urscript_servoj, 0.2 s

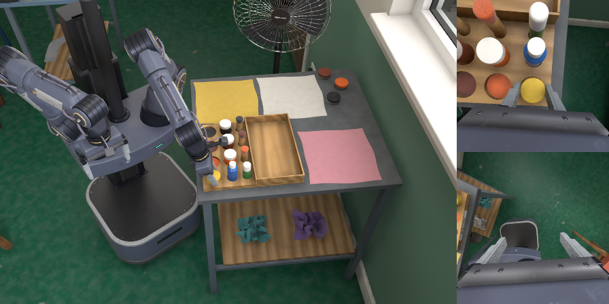R joints -11 7 7 91 -20 88 20, 396 -205 216, 0 0 -100, 0 -100 0, 110. L joints -60 52 -53 92 3 53 73, 501 95 37, 16 26 -95, 85 -53 0, 49. Torso joints 382. Base. Camera 1276 -413 1238, -52 39 -76, 60 80 -1
servoj([-0.1861, 0.1227, 0.1258, 1.5963, -0.3476, 1.5379, 0.3434]) # right
rq_move(0) # right
servoj([-1.0405, 0.9027, -0.9273, 1.6140, 0.0564, 0.9180, 1.2789]) # left
rq_move(142) # left
set_torso([0.382])
set_base([0.000, 0.000, 0.0000])

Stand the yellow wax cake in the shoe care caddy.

servoj([-1.0428, 0.9013, -0.9286, 1.6167, 0.0563, 0.9148, 1.2801]) # left
rq_move(114) # left
set_base([0.000, 0.000, -0.0003])
